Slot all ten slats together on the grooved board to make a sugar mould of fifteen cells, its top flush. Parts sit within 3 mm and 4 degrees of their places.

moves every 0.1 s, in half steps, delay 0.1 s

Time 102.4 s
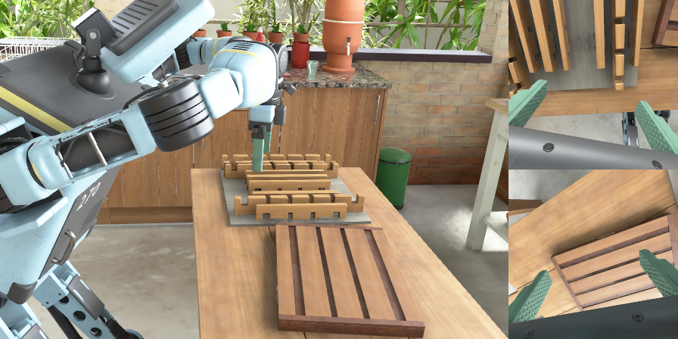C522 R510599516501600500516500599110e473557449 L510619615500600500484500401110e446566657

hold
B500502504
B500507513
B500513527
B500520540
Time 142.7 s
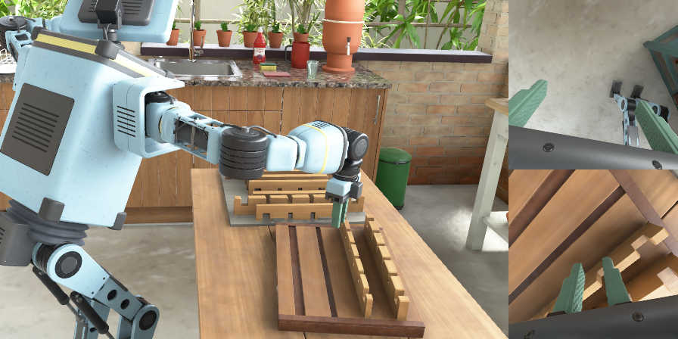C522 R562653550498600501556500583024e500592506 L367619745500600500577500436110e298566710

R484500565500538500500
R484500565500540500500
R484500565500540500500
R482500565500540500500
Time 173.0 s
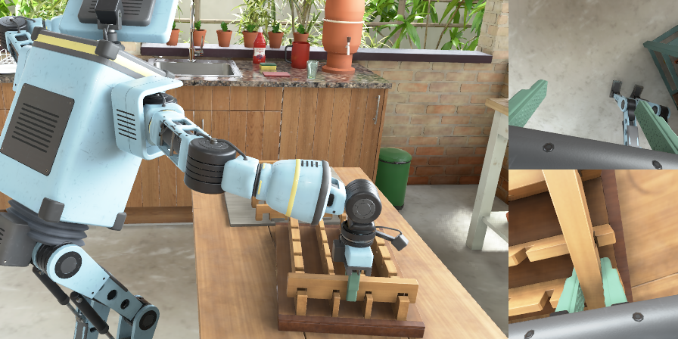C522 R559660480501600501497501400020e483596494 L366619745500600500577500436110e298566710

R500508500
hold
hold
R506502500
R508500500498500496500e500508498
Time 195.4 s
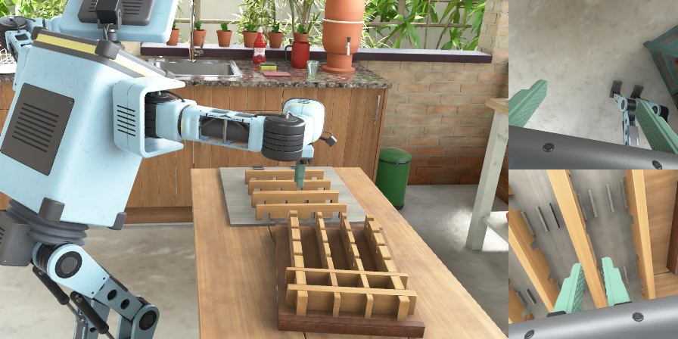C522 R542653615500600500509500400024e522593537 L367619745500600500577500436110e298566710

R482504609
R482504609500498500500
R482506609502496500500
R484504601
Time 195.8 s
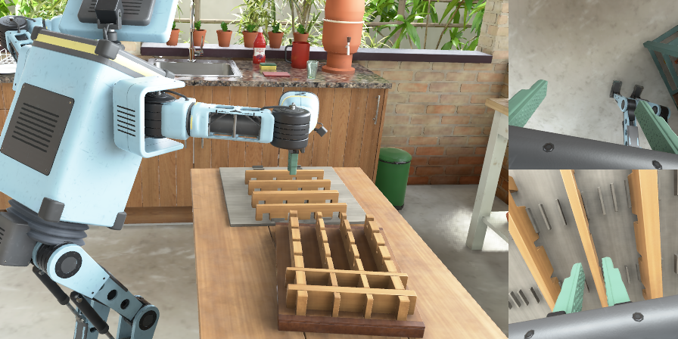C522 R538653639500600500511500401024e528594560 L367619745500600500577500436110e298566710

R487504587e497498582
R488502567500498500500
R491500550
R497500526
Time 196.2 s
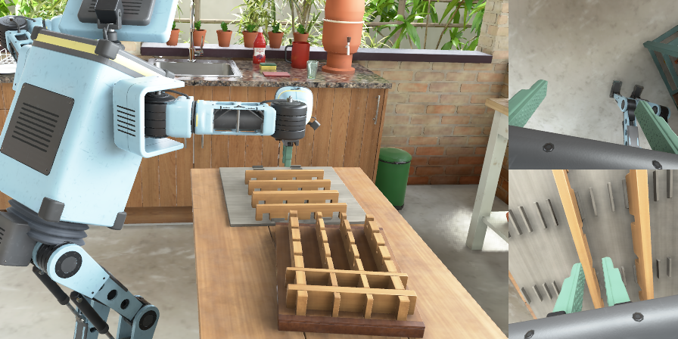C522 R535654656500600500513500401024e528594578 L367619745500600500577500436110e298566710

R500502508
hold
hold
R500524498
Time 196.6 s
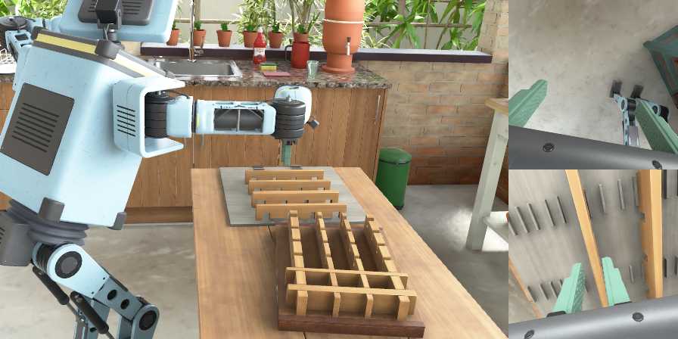C522 R535654658500600500513500401024e527594582 L367619745500600500577500436110e298566710

R500550498502500500500
R500568500
R500568500
R498554500
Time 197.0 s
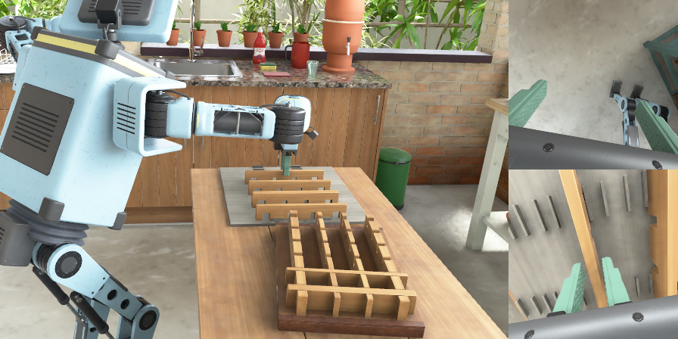C522 R535665658500600501513501401024e527598582 L367619745500600500577500436110e298566710

R500532500
R500514500
hold
hold
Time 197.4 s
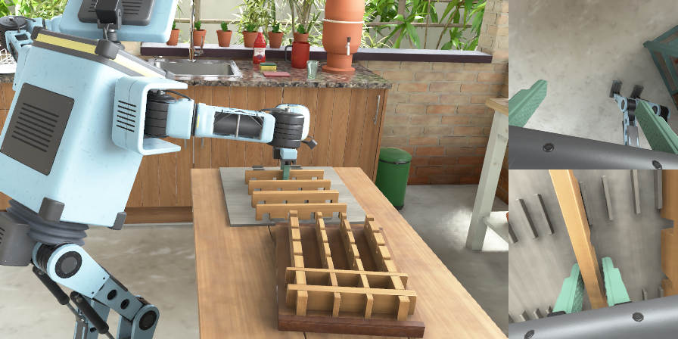C522 R535671658500600501513501401024e526602582 L367619745500600500577500436110e298566710

R500500500500500498476
hold
R500500500500500500500
hold
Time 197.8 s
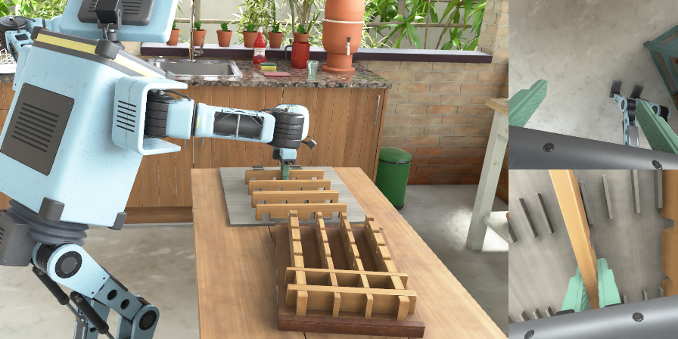C522 R535671658501600501513501401012e526602582 L367619745500600500577500436110e298566710

hold
hold
R500476500
R500448500
R502420498
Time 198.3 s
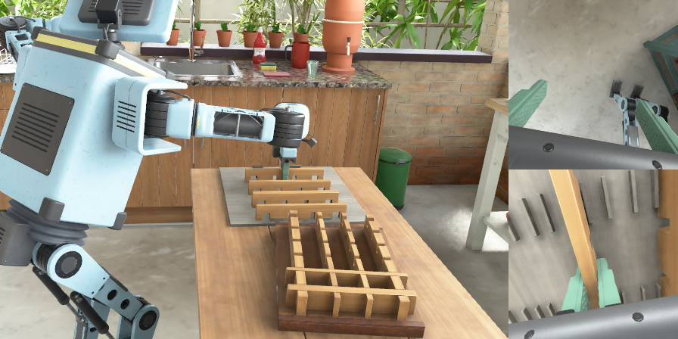C522 R535668658500600501513501401012e526601582 L367619745500600500577500436110e298566710

R503410488e505456482
R509426454500502500500
R515454417
R520480395500504502500
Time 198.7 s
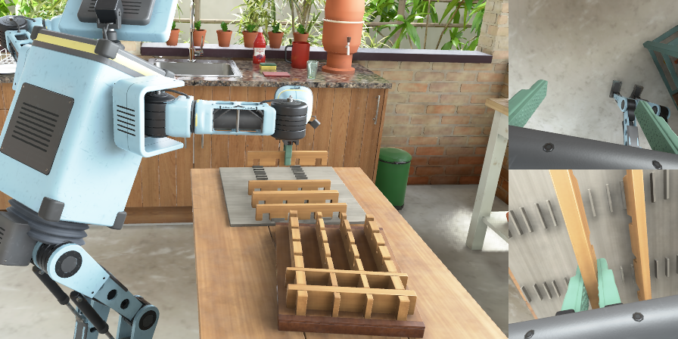C522 R536652651501600501512501401012e528594577 L366619745500600500577500436110e298565710

R520492391
R518498391498504500500
R518500391498504500500
R520500389
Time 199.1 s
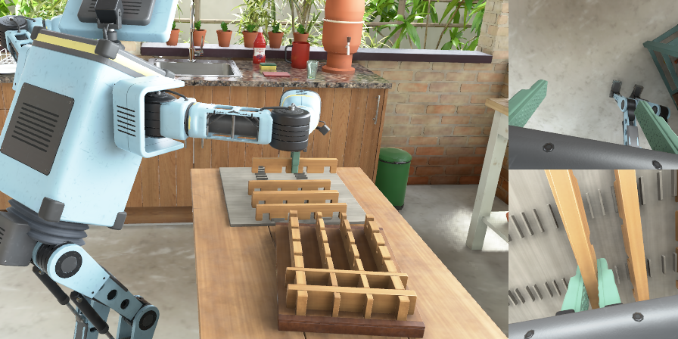C522 R540650628501600501510501400012e527593554 L367619745500600500577500436110e298565710

R520500389500504500500
R520498389500504500500
R520498389
R518498391500504502500
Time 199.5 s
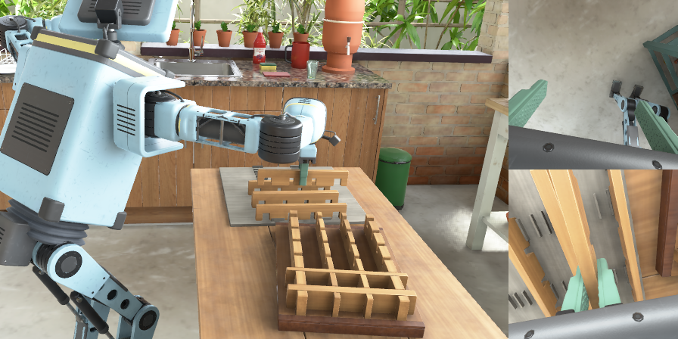C522 R545650604501600501507501400012e520593533 L367619745500600500577500436110e298565710

R518500391
R520500391498504500500e448500429
R520498389498504500500e448502435
R520498389500504500500e447502441
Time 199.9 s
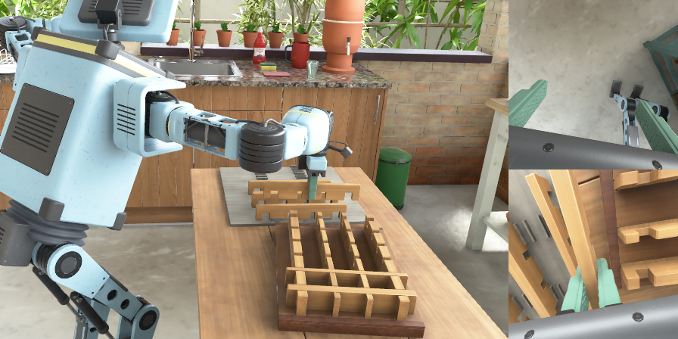C522 R549651580500600501504501400012e509592515 L367619745500600500577500436110e298566710

R520498391500504500500e447502447
R520500391e450504455
R520500389498504500500
R520498389
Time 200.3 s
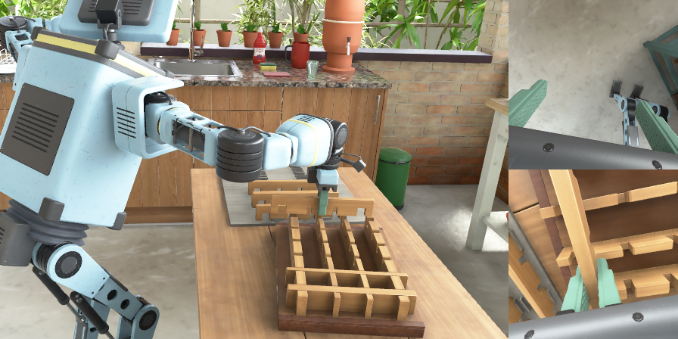C522 R553650556500600501502501400012e498593504 L367619745500600500577500436110e298566710

R520498389500504500500
R520498391500504500500e463502476
R518500393e473504482
R518502401498504498500e479502487
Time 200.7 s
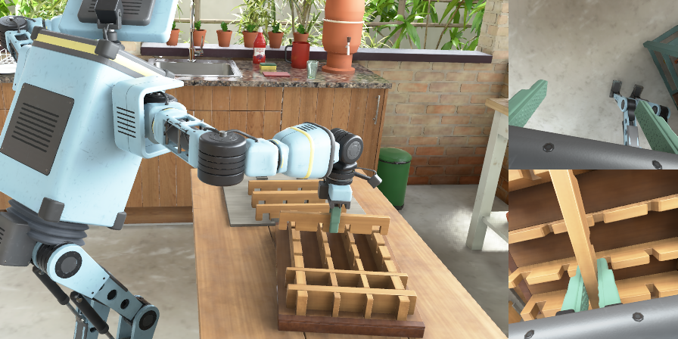C522 R557650532500600501499501400012e489592497 L367619745500600500577500436110e298566710

R515504415e484500491
R512512439e492502496
R508518460
R505514480
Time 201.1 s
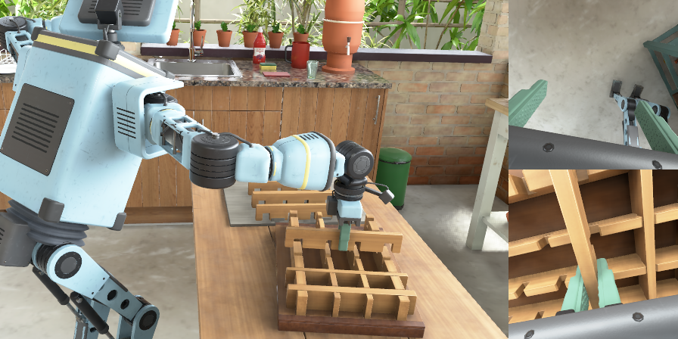C522 R560652515501600501498501400012e485593495 L366619745500600500577500436110e298566710

hold
hold
hold
R500502502
R500504502
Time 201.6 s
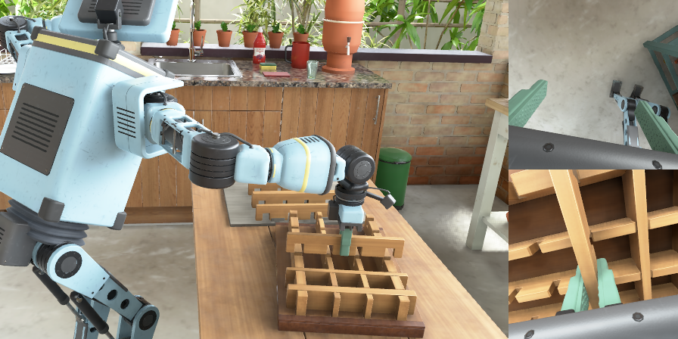C522 R560654514501600500498500400012e485593495 L366619745500600500577500436110e298566710

R500506502
R498508500
R498510500
R500512500
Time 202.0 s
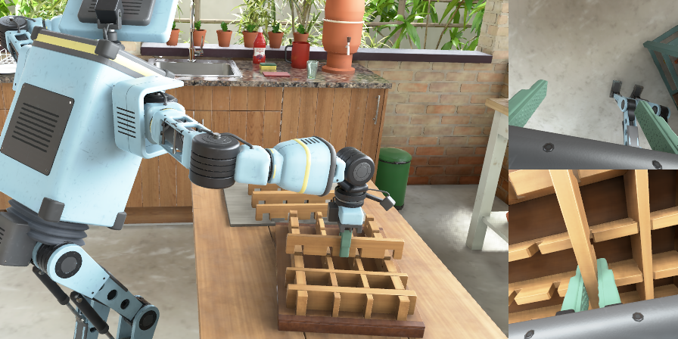C522 R560655514501600500498500400012e485593495 L367619745500600500577500436110e298566710

R500516500
R500520500
R500522500
R500522500
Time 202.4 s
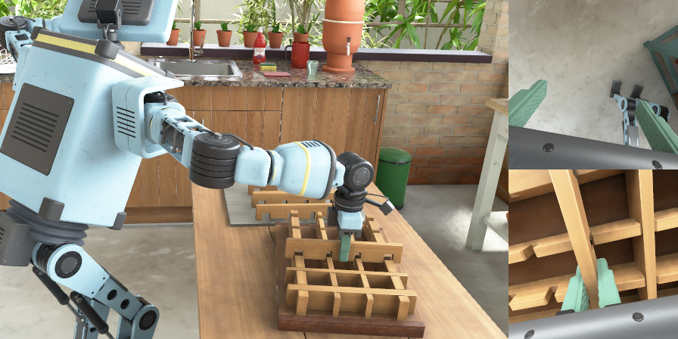C522 R560658514501600500498500400012e485593495 L366619745500600500577500436110e298566710

R500520500
R500516500
hold
hold
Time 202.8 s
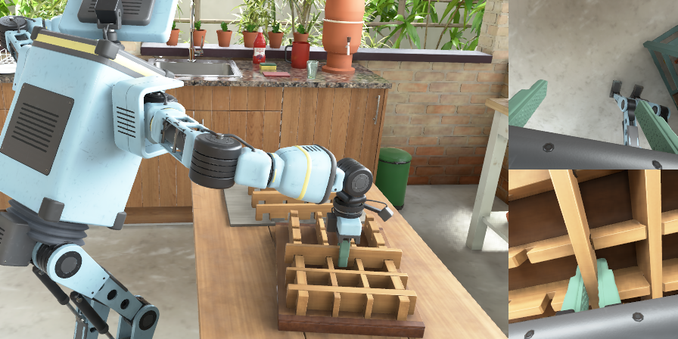C522 R560661514501600500498500400012e486593496 L366619745500600500577500436110e298566710

hold
R504504500
R508504500502500500500
R508504498
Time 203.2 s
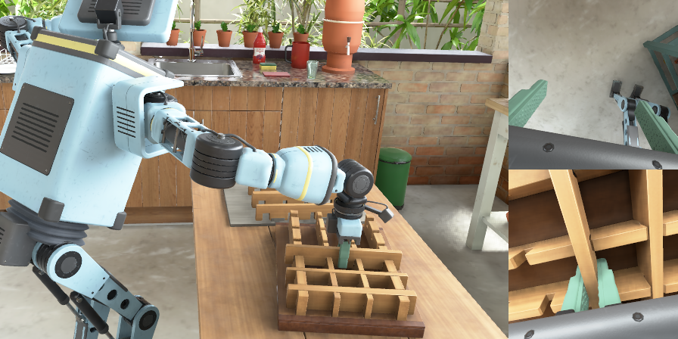C522 R560662514500600501498501400012e486593496 L366619745500600500577500436110e298566710

hold
R506504500
R504504502
R500504502e496508498
R498504502
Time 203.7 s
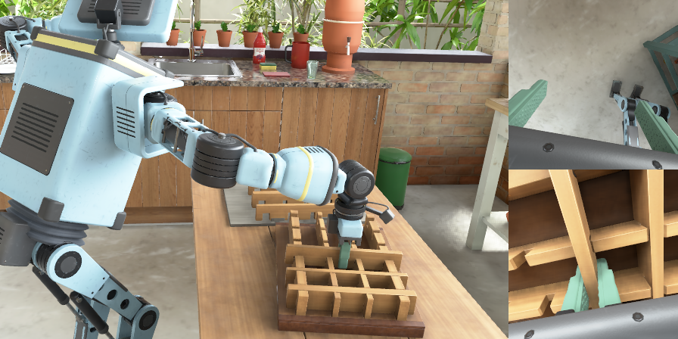C522 R560662514499600501498501400012e487593496 L366619745500600500577500436110e298566710

R498504500
R502504500
hold
hold
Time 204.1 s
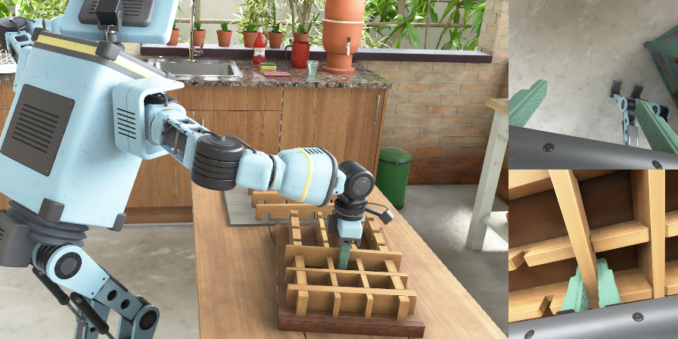C522 R560662514499600501498501400012e486594496 L366619745500600500577500436110e298566710

hold
R502510500
R500518500498500496500
R500524500
R500524500
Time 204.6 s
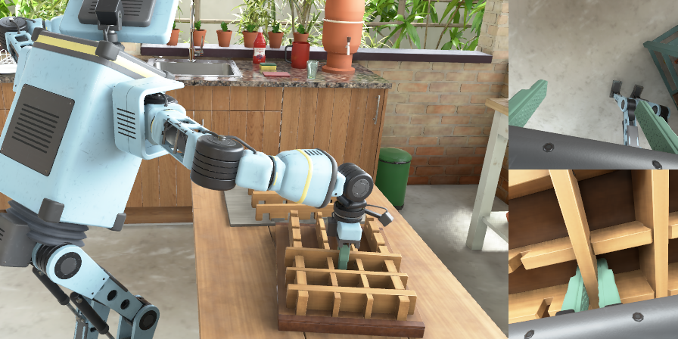C522 R560664514501600501497501400012e487594496 L366619745500600500577500436110e298566710

R502522500
R500516500
hold
R500506500
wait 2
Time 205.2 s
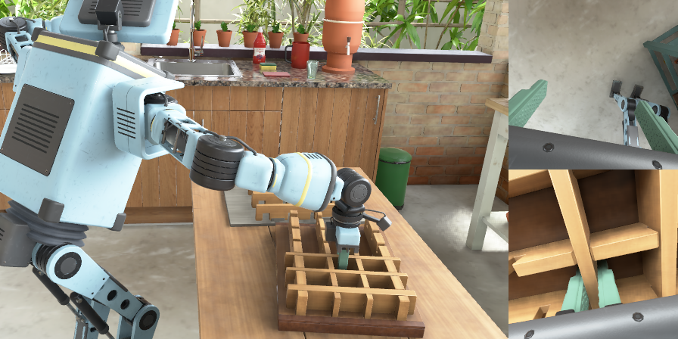C522 R560667514501600500497501400012e487594496 L366619745500600500577500436110e298566710

R500504502500500500512
R500502502
hold
hold
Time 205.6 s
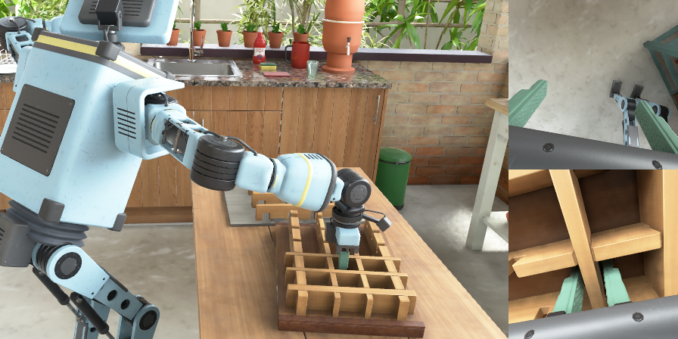C522 R560667514501600500497501400024e487594496 L367619745500600500577500436110e298566710

hold
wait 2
R500476500
R500448500e494496496
R500424506e494496496
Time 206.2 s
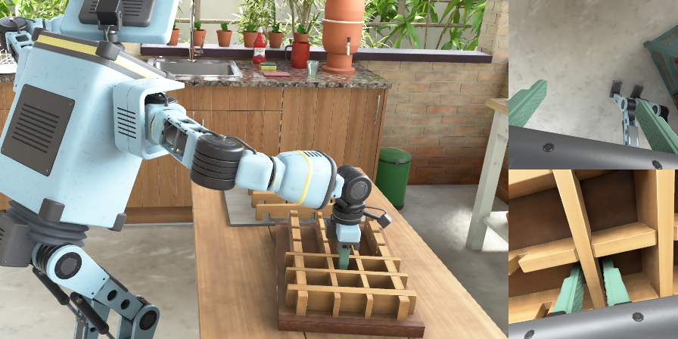C522 R560664514501600500497500400024e486594496 L367619745500600500577500436110e298566710

R497418518e498492498
R491442554500498500500e506492502
R483472589500496502500e512496507
R480492607500494502500e523498513
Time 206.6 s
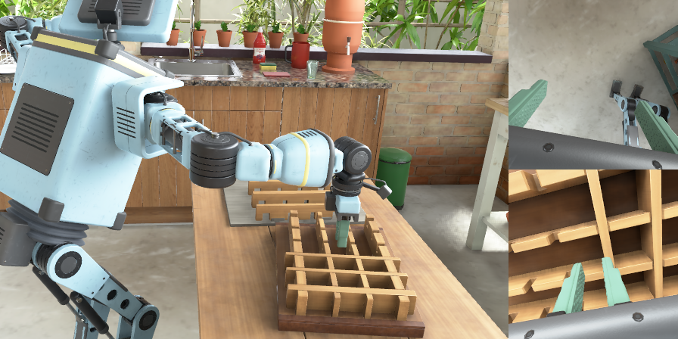C522 R559650522502600501498501400024e485593495 L366619745500600500577500436110e298566710

R480504609e525500515
R480506611500496500500e531500520
R480506611500496500500e540502528
R480506611500496500500
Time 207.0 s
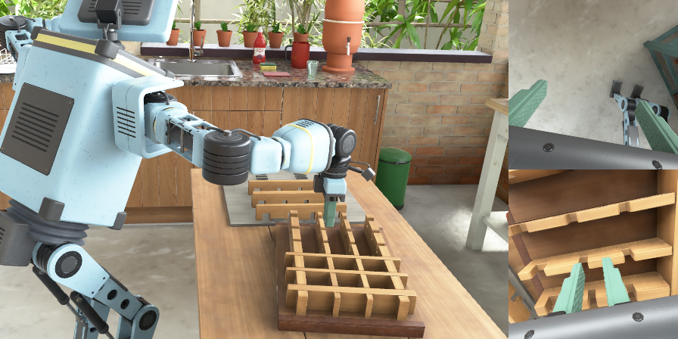C522 R554650546501600500502500400024e491592499 L367619745500600500577500436110e298565710

R480506609502496500500
R480504609502496500500
R480504609500496502500
R480506611500496502500
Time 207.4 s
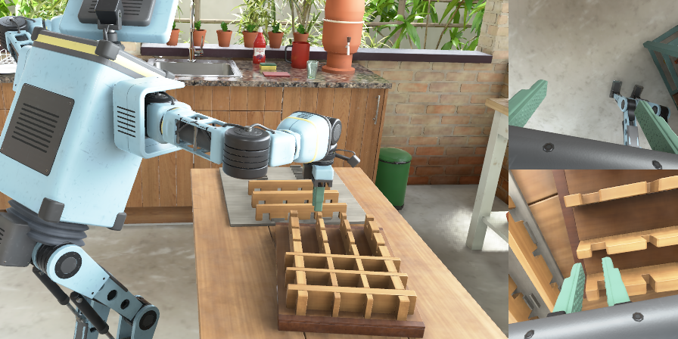C522 R550651570501600500505500400024e501592507 L367619745500600500577500436110e298566710

R480506611502496500500
R480506609502496500500
R478506607500496500500
R480506609500496500500e549500581
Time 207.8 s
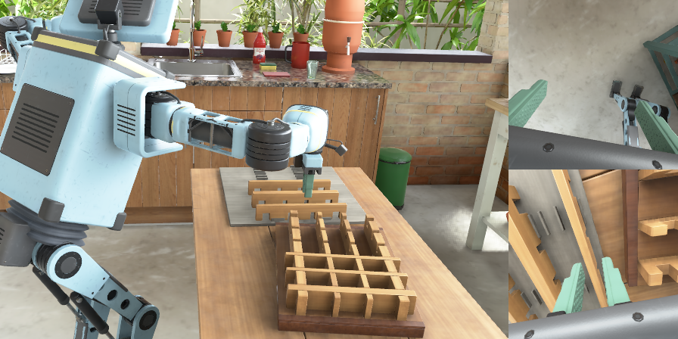C522 R546652593500600501507500400024e513593521 L367619745500600500577500436110e298566710

R480504611500496500500e545498589
R480504609500496500500e539498590
R480506607500496500500
R482504597502496500500
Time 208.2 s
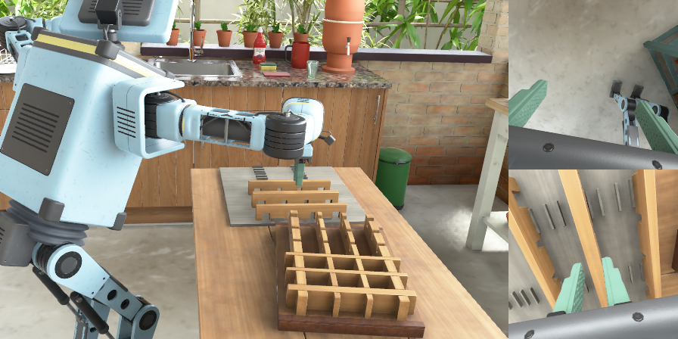C522 R541653617500600500511500401024e523593540 L367619745500600500577500436110e298566710

R483504585
R486504567500498500500
R491502550
R497500526
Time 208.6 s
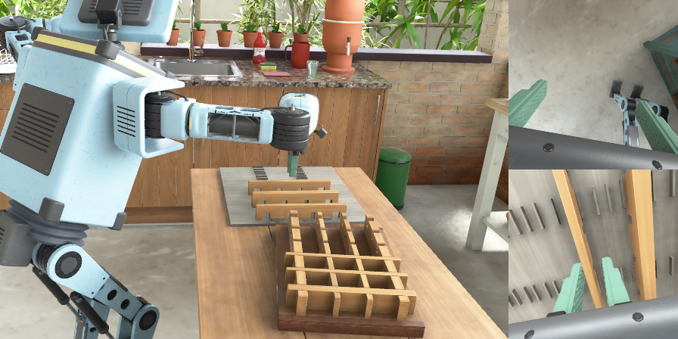C522 R538654634500600500513500401024e527594557 L367619745500600500577500436110e298566710

R500500508
hold
hold
R498526498502498500500
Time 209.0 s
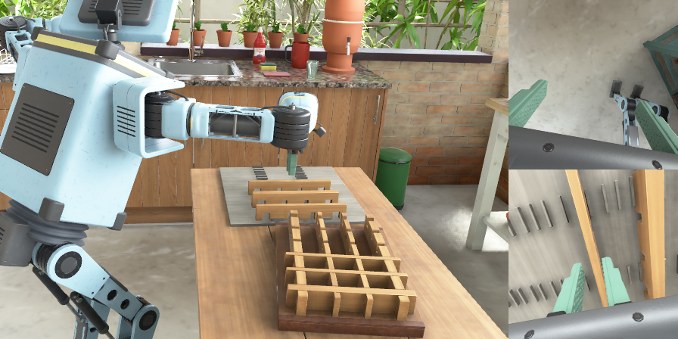C522 R538654636500600500513500401024e528594560 L367619745500600500577500436110e298566710

R498552498
R500568498
R500568500
R500554500e500512508
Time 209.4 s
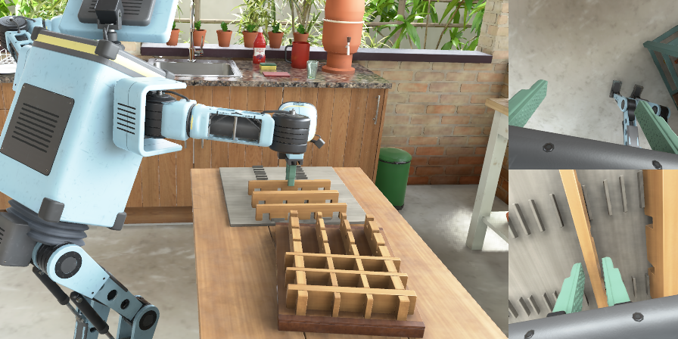C522 R538665636500600501513501401024e528597560 L367619745500600500577500436110e298566710

R500532500
R500512500
R500506500
hold
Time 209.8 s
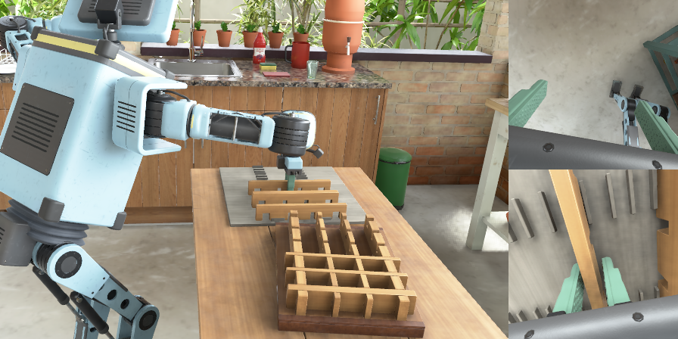C522 R538671636500600501513501401024e528599561 L367619745500600500577500436110e298566710

R500500500500500500476
hold
hold
hold
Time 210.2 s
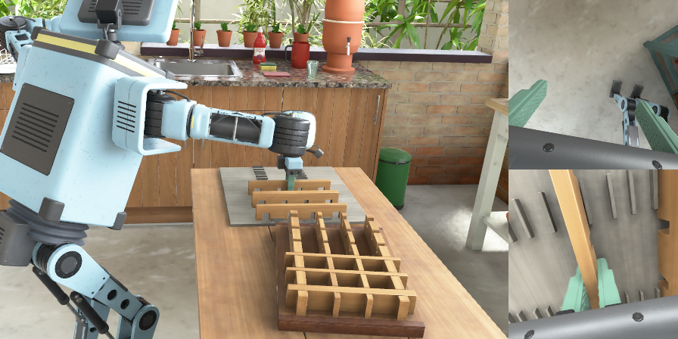C522 R538671636500600501513501401012e528599561 L367619745500600500577500436110e298566710

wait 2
R500476500
R500448500
R500422500
R503412490
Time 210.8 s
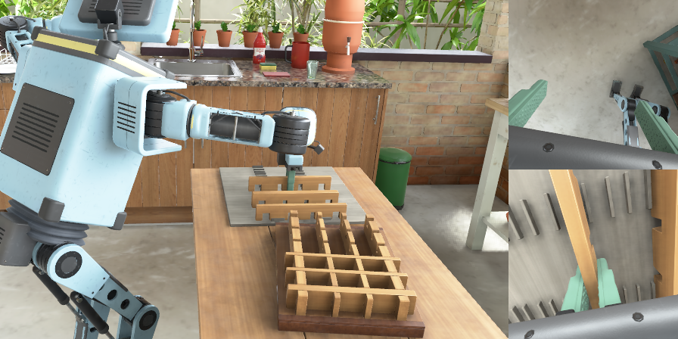C522 R538666636500600501513501401012e528598560 L367619745500600500577500436110e298566710

R511426457500502500500
R519454419500504500500
R522478397500504500500
R522492393500504500500
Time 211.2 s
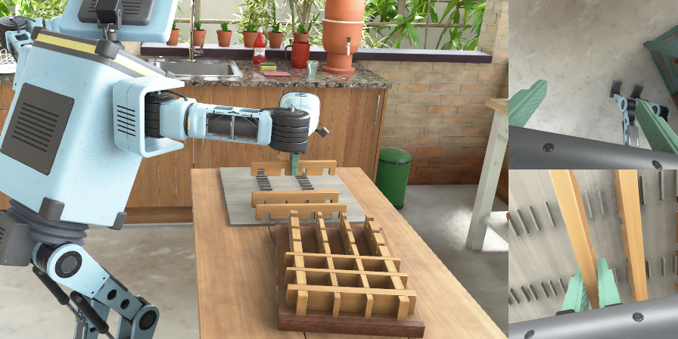C522 R540651627500600501512501401012e526593550 L366619745500600500577500436110e298566710

R524498391498506500500
R524500391
R524500391500504500500
R522498391500506500500
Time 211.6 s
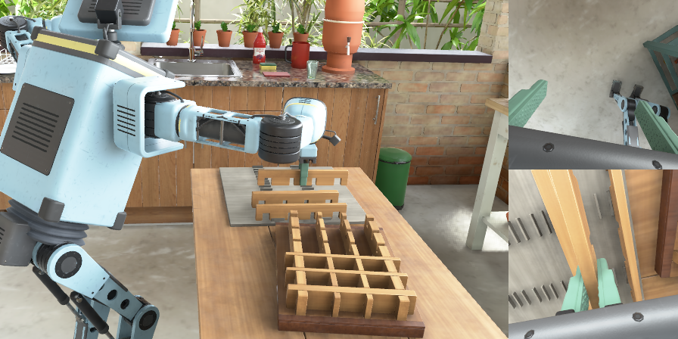C522 R545650604501600501509501400012e519593530 L367619745500600500577500436110e298566710

R524498391
R524498393498504500500e454500435
R524498393500506500500e451502439
R524498391500506500500e451504447
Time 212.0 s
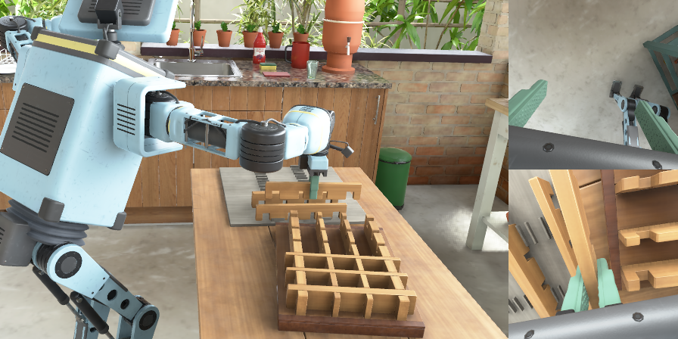C522 R550650580501600501505501400012e508592514 L367619745500600500577500436110e298566710

R524498391500504500500e453504453
R522502391498504500500
R524500393498506500500
R524498393498506500500
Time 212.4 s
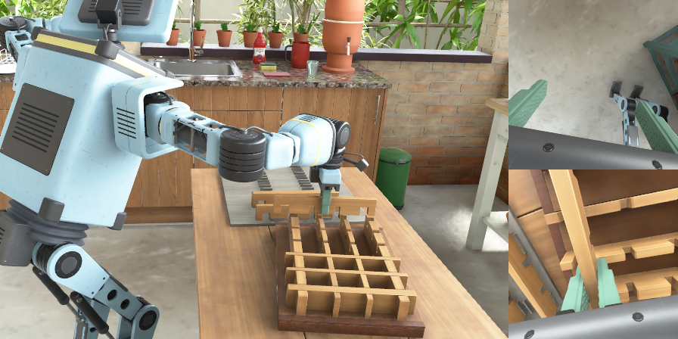C522 R555650556501600501502501400012e498593504 L367619745500600500577500436110e298566710

R522500403500504500500
R517506417500504500500e479504485
R514514439e483508489
R508518460
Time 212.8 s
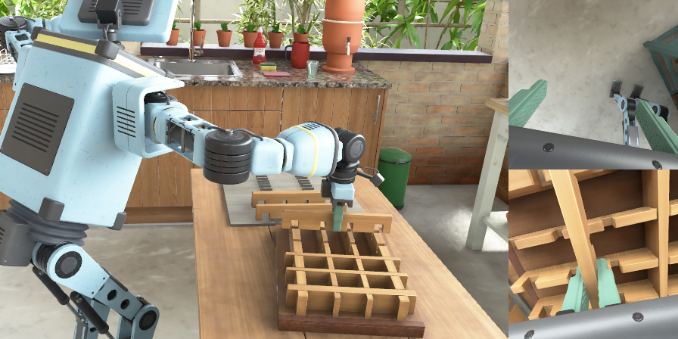C522 R559651535500600501498501400012e491592499 L366619745500600500577500436110e298566710

R503514482
hold
R500500500
hold
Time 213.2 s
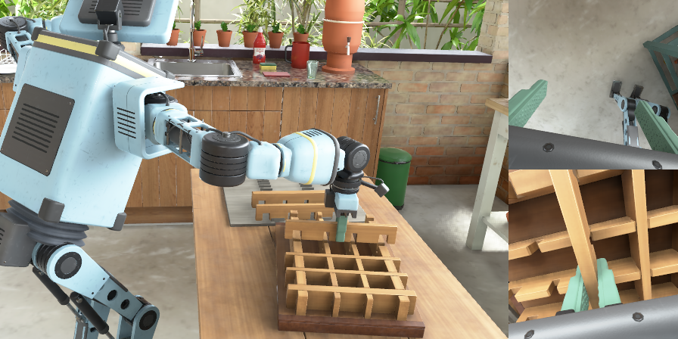C522 R560654530501600501497501400012e490593498 L367619745500600500577500436110e298566710

hold
R502502502
R502506502
R502508502
R500508500
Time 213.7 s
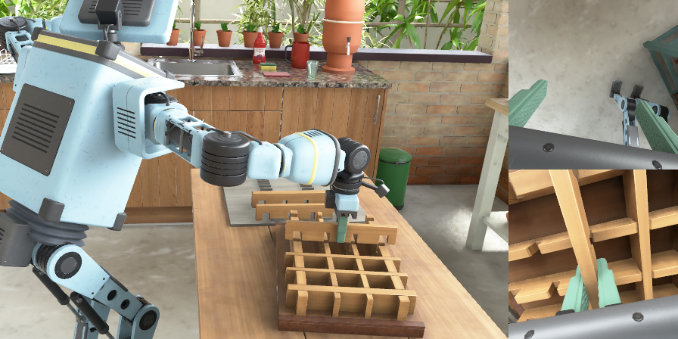C522 R561654530500600500498500400012e490593498 L367619745500600500577500436110e298566710

R500508500
R500510500
R500516500
R500522500
